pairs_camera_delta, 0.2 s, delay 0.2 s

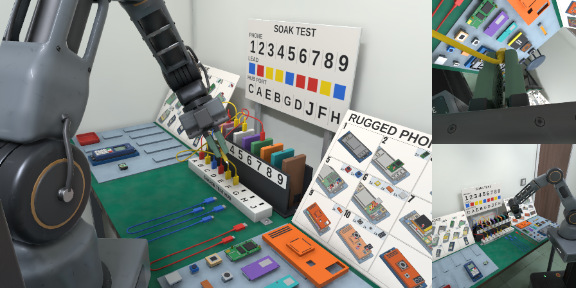R 11 13 739, 45 89 1, 89 -45 -7, 7. Base. Camera 1307, 0 -92 -39

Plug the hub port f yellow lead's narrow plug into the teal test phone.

position x=+19 y=-32 z=-1 rotation rx=+13.8 ry=+10.8 rz=+3.8 grip=-7 | base forward=+0 left=+0 turn_left=+0.0
